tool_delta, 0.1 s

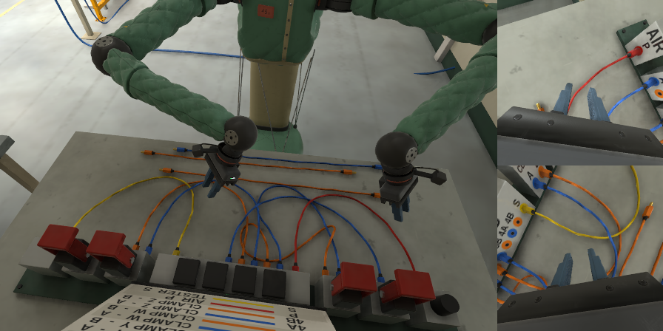R -109 664 403, -44 86 -24, -47 1 88, 30. L 429 665 330, 36 86 -35, -70 0 -72, 30. Base. Camera 764, 1 81 59, 100 -1 0

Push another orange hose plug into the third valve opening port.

R517547512490499515502 L482482492509500485501 B500500500
